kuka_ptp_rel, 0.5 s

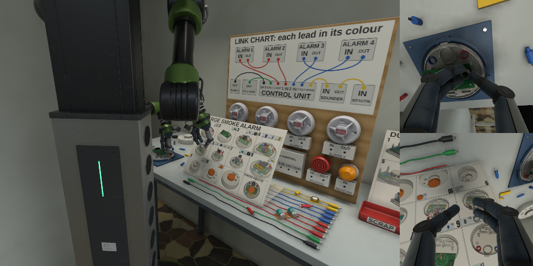R joints -2 -47 142 -31 -106 -44, 201 -281 164, 32 -6 -95, 67 72 18, 23, tips 0 -21 145, 12 20 146, -12 20 146. L joints -37 11 79 33 -102 73, 396 -75 51, 7 6 -100, -84 -54 -9, 6, tips 0 12 144, 12 -11 146, -12 -11 146. Torso joints 738. Base. Camera -735 -308 474, 96 4 -27, 5 -100 1

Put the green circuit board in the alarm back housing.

R: GRIP(23.9)
L: PTP_REL {A1 -0.40, A2 -0.03, A3 -0.39, A4 -0.03, A5 0.26, A6 -0.29}
L: GRIP(0.0)
L: SET_thumb({thumb_x 0.0, thumb_y 1.2, thumb_z 0.0})
L: SET_index({index_x 0.0, index_y 0.8, index_z -1.4})
